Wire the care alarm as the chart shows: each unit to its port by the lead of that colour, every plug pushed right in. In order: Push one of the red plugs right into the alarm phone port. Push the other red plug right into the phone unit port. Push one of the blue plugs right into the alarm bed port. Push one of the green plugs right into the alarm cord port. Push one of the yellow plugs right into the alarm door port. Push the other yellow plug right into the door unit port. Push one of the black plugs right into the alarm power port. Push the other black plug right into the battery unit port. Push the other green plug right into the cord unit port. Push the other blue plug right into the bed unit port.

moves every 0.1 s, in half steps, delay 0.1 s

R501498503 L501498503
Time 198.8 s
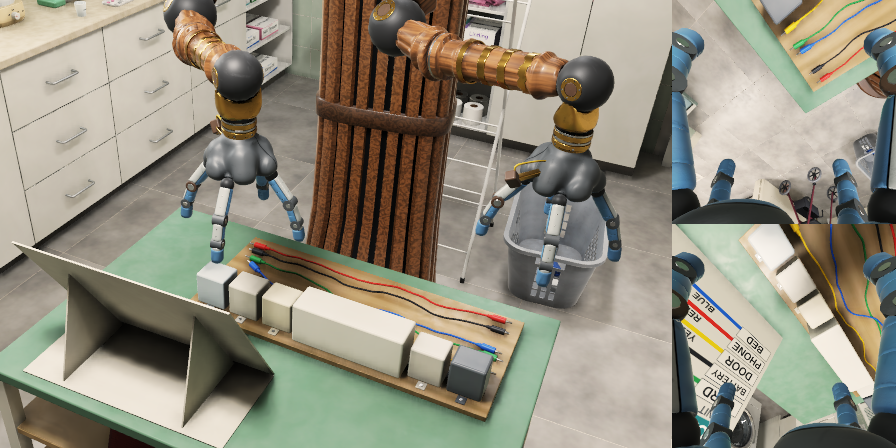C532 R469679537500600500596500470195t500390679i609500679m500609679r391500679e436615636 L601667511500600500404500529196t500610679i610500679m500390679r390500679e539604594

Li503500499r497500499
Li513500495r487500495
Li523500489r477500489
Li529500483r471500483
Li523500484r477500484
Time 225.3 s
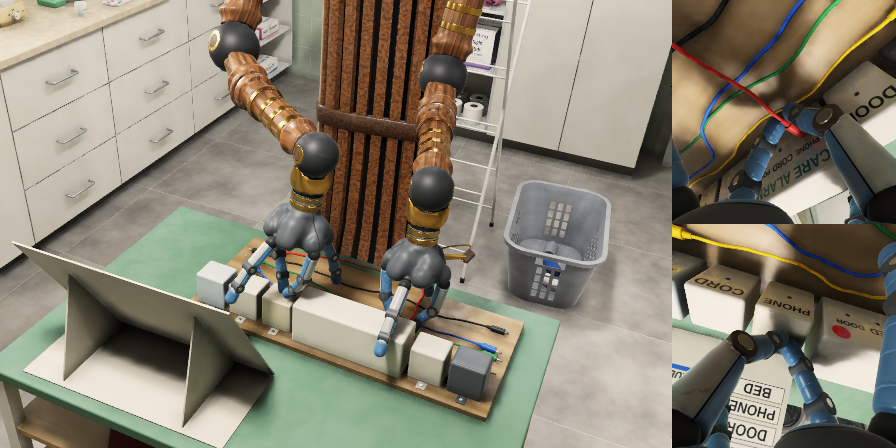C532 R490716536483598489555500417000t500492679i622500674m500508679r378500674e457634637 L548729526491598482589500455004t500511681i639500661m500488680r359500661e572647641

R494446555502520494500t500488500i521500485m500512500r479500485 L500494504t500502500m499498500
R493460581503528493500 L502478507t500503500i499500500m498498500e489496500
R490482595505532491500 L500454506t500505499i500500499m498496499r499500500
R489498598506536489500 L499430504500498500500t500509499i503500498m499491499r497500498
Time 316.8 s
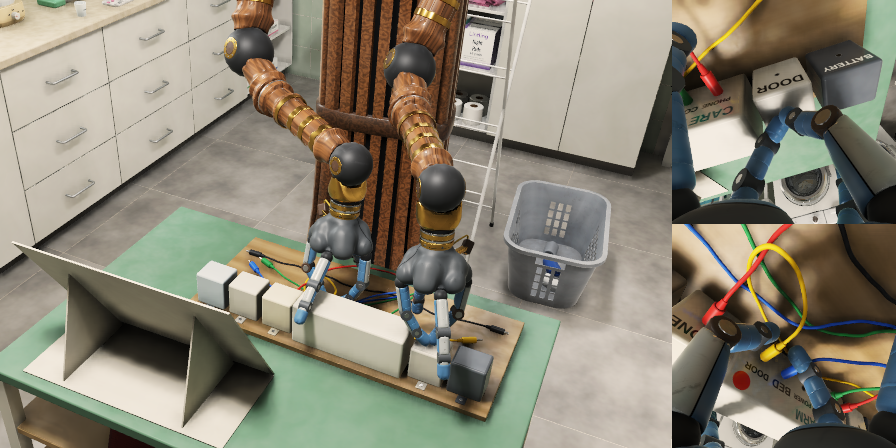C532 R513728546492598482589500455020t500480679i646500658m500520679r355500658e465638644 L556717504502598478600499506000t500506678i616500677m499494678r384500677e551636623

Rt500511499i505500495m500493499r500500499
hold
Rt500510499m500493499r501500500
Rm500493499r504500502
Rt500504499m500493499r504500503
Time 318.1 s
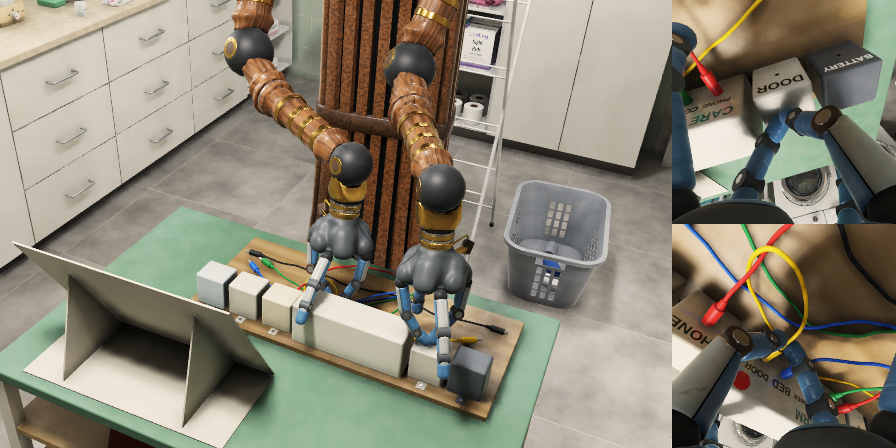C532 R513728546491598482589500455001t500492677i651500653m500512681r360500661e465639644 L556717504502598478600499506000t500506678i616500677m499494678r384500677e551636623

R501500498500498500500t500502500m499495497
R500500496t500505499i499500500m499493496
R497500490t500505499i497500502m498492496
R496500488499500502500t500505498i497500502m497490495
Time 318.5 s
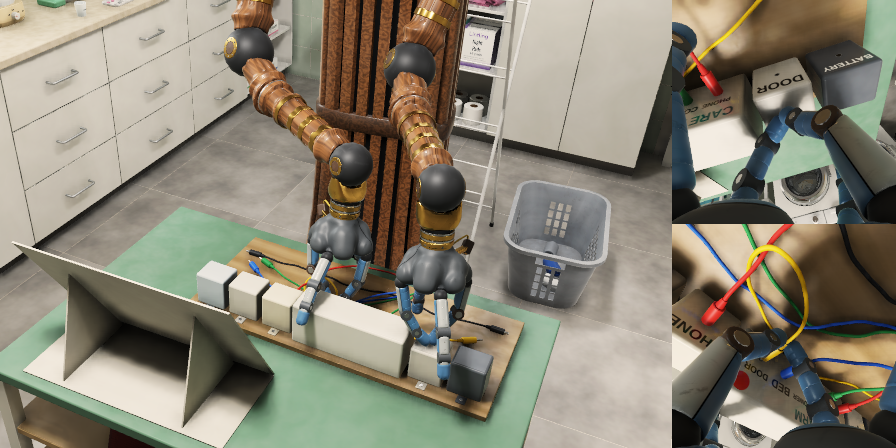C532 R513729545492598482590500456002t500491679i647500655m501513681r360500661e465638644 L556717504502598478600499506000t500506678i616500677m499494678r384500677e551636623

R495500485t500505497i497500502
R492498482
R491498479
R488498476t500502498i497500502m497495497
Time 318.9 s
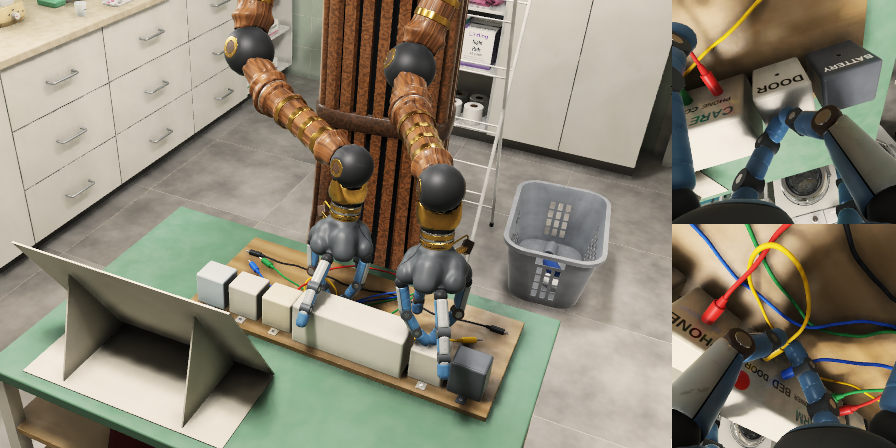C532 R513729545491598483590501456002t500491679i643500659m502513681r360500661e465637642 L556717504502598478600500506000t500506678i616500677m499494678r384500677e551636623

R486496474m495493496
R487496472m494492495
Rm493490495
R499498497m493490495
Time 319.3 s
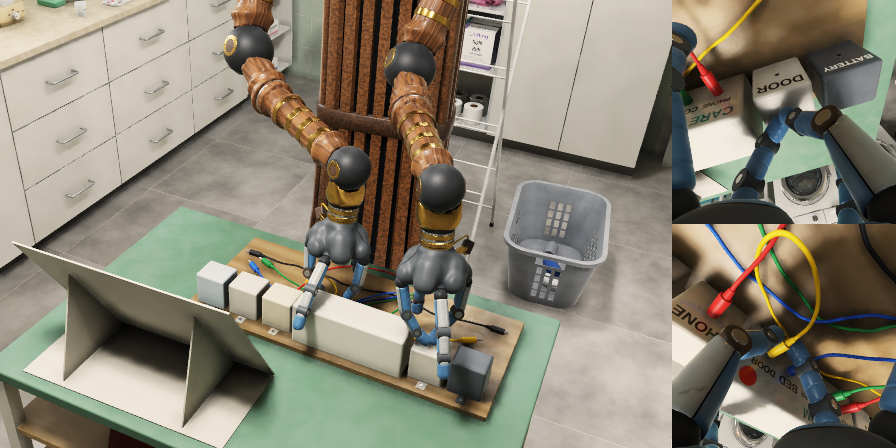C532 R511729542491598483590500456007t500487680i640500660m501514681r360500661e465636640 L556717504502598478600500506000t500506678i616500677m499494678r384500677e550636623

R502496505
R504496508
R507498509
R507498511
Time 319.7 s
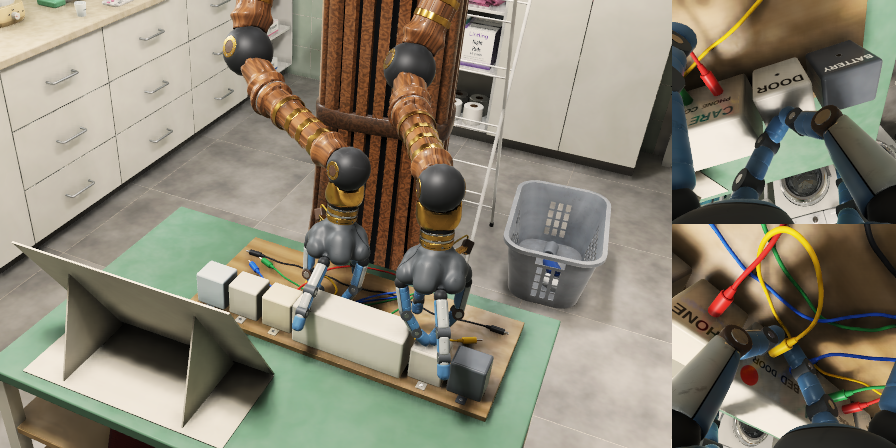C532 R511729542491598482590500456007t500487680i640500660m498514681r360500661e464637641 L556717504502598478600499507000t500506678i616500677m499494678r384500677e551636623

R507498511
hold
hold
Rt500505497m504495497
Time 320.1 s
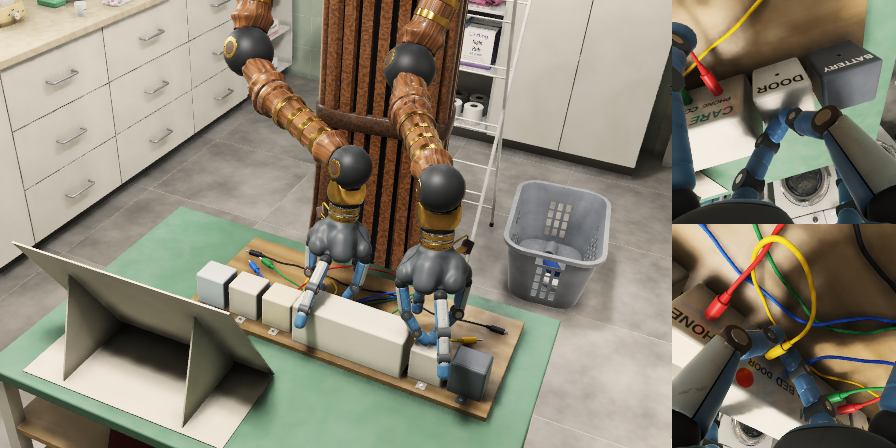C532 R512729543491598482590500456007t500487680i640500660m493514681r360500661e465638642 L556717504502598478600499507000t500506678i616500677m499494678r384500677e551636623

R503498503t500502499m503498499
R504498508t500499500m499500500e495498496
R507498511m499501500
R507498509t500498500m499501500
R507500509t500498500m500502500
